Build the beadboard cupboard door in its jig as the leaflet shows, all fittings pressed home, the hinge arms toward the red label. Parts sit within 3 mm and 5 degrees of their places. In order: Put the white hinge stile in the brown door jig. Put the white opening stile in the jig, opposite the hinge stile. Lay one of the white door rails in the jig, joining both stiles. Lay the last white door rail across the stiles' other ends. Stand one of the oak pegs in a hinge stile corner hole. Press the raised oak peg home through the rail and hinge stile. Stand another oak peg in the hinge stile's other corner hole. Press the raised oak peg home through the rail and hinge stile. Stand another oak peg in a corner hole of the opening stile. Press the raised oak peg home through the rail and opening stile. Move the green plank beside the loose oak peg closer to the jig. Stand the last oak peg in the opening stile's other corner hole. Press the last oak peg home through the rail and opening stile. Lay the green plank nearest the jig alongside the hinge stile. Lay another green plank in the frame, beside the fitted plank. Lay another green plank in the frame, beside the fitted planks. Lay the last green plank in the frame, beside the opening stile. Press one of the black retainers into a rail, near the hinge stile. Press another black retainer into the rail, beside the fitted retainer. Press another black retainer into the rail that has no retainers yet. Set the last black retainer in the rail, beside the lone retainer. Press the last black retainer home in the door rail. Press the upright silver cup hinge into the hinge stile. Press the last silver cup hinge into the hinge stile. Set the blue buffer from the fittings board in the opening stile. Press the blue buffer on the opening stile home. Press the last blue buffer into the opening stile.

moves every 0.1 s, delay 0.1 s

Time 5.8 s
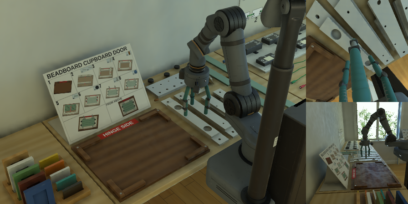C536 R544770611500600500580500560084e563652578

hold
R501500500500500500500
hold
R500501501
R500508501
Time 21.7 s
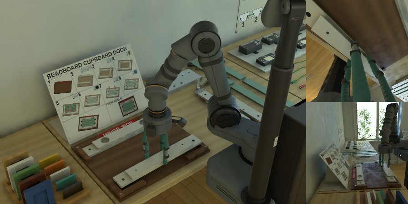C536 R505770540503600501439501579066e539649539

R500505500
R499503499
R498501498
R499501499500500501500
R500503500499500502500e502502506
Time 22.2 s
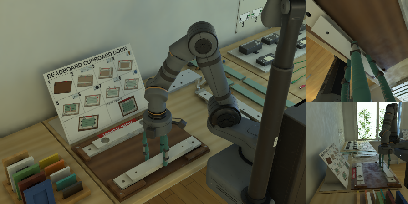C536 R505772540502600500439501579066e537650539

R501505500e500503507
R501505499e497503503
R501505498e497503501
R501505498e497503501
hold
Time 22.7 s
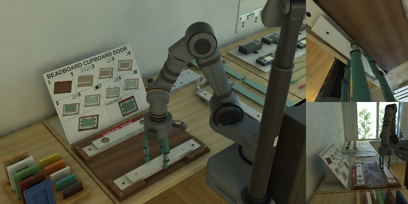C536 R505775540501600500439501579066e536651541

hold
hold
R500501500500500500510
R500501500500500500509
hold
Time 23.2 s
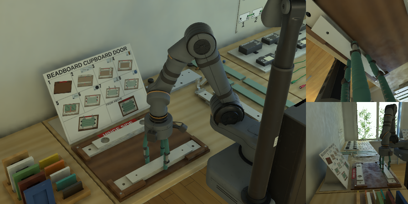C536 R505775540501600500439501579075e535651541

hold
R500498500
R501489500
R502481502500501500503
R507481508500505500500e524494510
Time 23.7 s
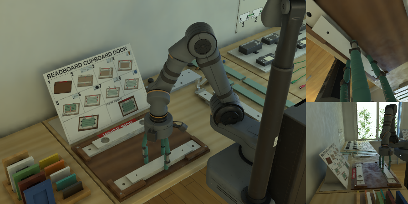C536 R505772540501600500439501579076e540650542

R513486517500510500500e525496515
R519492525500515500500e525497518
R522496529500517500500e526499520
R526497532500518500500e527500521
R528498535499518500500e529500521
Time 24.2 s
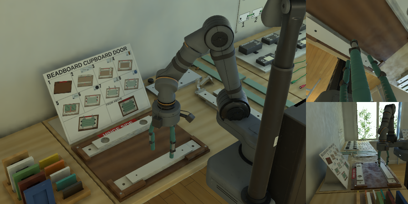C536 R515767551500600500460500592079e555648551

R530498538499517500500e529501521
R531498540500517499500e529501519
R532498540500518499500e528501517
R532499541500518499500e526500516
R533499542501517500500
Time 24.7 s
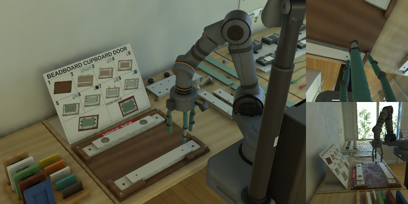C536 R532765572500600498493502600079e571648561

R533499542501517500500
R533500542501517499500
R533500542501517499500
R533500542501517500500
R533500542501517500500
